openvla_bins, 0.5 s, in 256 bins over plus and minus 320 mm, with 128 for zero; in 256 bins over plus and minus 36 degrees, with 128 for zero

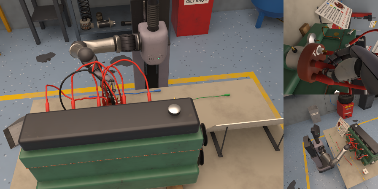R -156 3 1149, -3 99 12, 98 5 -18, 7, tips 12 34 104, 21 54 106, 5 53 105, -9 36 47. Base. Camera 1102, -4 -69 -72

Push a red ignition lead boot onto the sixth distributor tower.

128 128 128 128 128 128 88 126 111 134 129 136 130 129 137 131 128 127 131 128 128 128
